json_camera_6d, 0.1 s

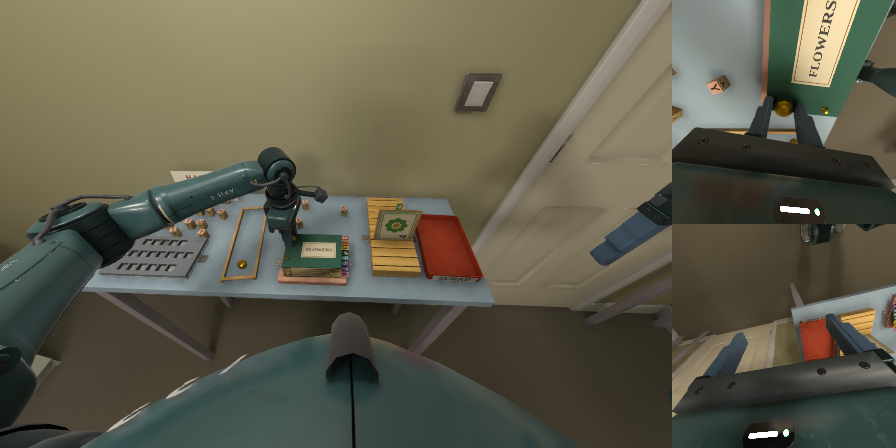R 394 39 275, 0 70 72, -100 -4 3, 110. L -119 34 589, -1 70 71, -13 71 -69, 31. Base. Head 3 46. Camera 1371, 0 -70 -72
{"right": {"position": [0.394, 0.039, 0.275], "rotation": [-0.050, 0.717, -0.695, -0.999, -0.036, 0.035], "gripper": 0.110}, "left": {"position": [-0.119, 0.034, 0.589], "rotation": [0.992, 0.100, -0.081, -0.128, 0.708, -0.694], "gripper": 0.031}, "base": [0.000, 0.000, 0.000], "head": [0.050, 0.801]}

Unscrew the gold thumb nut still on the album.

{"right": {"position": [0.394, 0.039, 0.275], "rotation": [-0.051, 0.718, -0.695, -0.999, -0.036, 0.035], "gripper": 0.110}, "left": {"position": [-0.119, 0.034, 0.589], "rotation": [0.805, 0.426, -0.413, -0.594, 0.570, -0.569], "gripper": 0.031}, "base": [0.000, 0.000, 0.000], "head": [0.048, 0.800]}
